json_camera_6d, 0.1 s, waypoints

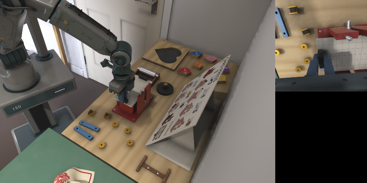R -60 30 861, -2 71 71, 52 -59 61, 11. Base. Camera 753, 3 -70 -71
{"arm": {"position": [-0.060, 0.030, 0.861], "rotation": [-0.852, -0.383, 0.357, 0.523, -0.594, 0.611], "gripper": 0.011}, "base": [0.000, 0.000, 0.000]}

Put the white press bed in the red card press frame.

{"arm": {"position": [-0.061, 0.044, 0.875], "rotation": [-0.852, -0.383, 0.356, 0.523, -0.594, 0.611], "gripper": 0.000}, "base": [0.000, 0.000, 0.000]}
